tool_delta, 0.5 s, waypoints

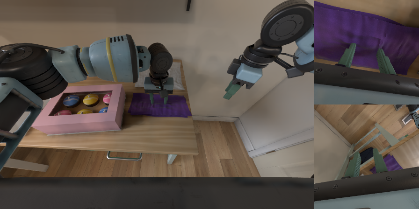R 263 277 272, -1 100 1, -50 1 -87, 30. L 8 378 315, 1 100 -1, -100 1 6, 50. Base. Head 0 52. Camera 402, 0 79 62, 100 0 0

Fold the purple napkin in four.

L500500511 B500500500 E500500
